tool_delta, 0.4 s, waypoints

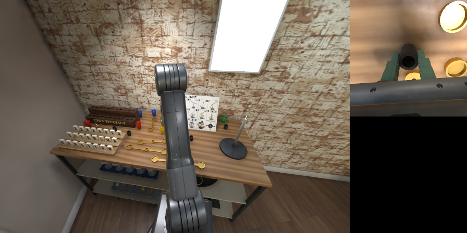R 11 666 578, 0 100 -1, -99 0 15, 30. Base. Head 9 36. Camera 1487, 0 58 81, 100 0 0

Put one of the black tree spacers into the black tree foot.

R479397400500500490497 B500500500
